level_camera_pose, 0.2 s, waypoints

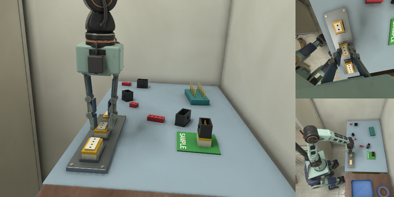R -101 252 572, 0 100 1, 100 0 -5, 29. Base. Camera 301, 1 32 95, 100 -4 0
R475563393500600501600500495029 B500500500

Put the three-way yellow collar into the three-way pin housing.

R475563393500600501600500495041
